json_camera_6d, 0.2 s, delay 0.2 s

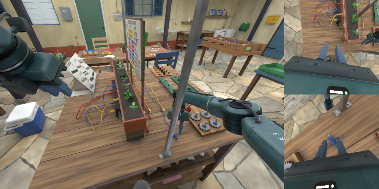R 194 211 630, -6 99 9, -99 -7 10, 30. L -222 -8 305, 0 41 91, 100 0 0, 25. Base. Head 0 35. Camera 578, 0 -82 -58
{"right": {"position": [0.194, 0.211, 0.630], "rotation": [-0.110, 0.087, -0.990, -0.992, -0.071, 0.104], "gripper": 0.030}, "left": {"position": [-0.222, -0.008, 0.305], "rotation": [0.002, -0.911, 0.412, 1.000, 0.003, 0.002], "gripper": 0.025}, "base": [0.000, 0.000, 0.000], "head": [-0.002, 0.618]}

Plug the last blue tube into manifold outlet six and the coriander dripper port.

{"right": {"position": [0.193, 0.225, 0.639], "rotation": [-0.115, 0.080, -0.990, -0.992, -0.063, 0.110], "gripper": 0.030}, "left": {"position": [-0.222, -0.008, 0.305], "rotation": [0.002, -0.911, 0.412, 1.000, 0.003, 0.002], "gripper": 0.025}, "base": [0.000, 0.000, 0.000], "head": [-0.003, 0.617]}
